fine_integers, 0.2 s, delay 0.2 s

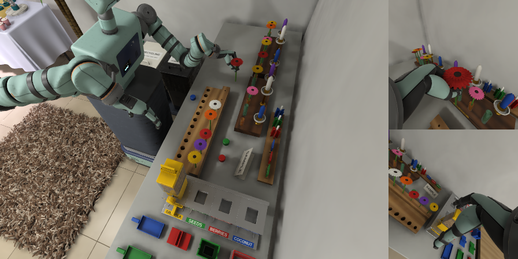R 429 -366 392, -2 6 -100, 100 -2 -2, 81, tips 13 -10 103, 18 89 104, 3 90 105. L 612 105 247, 63 -30 -72, -42 -91 1, 0, tips 13 -32 105, 18 -43 106, 4 -46 105. Base. Camera 743 -645 898, -25 48 -84, 93 36 -7
42906,-36639,39167,-22087,-21581,-382,8060,1262,-1039,10329,1782,8901,10427,340,8964,10527,61187,10479,24678,26959,-5954,10903,0,1291,-3193,10468,1794,-4296,10564,386,-4579,10507,0,0,0

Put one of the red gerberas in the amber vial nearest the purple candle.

42884,-36661,39176,-22096,-21590,-367,8060,1258,-1031,10331,1784,8896,10429,337,8960,10529,65395,19187,27940,28338,-3025,11222,0,1369,-3767,10276,1714,-4010,10409,394,-4428,10437,6,-2,2
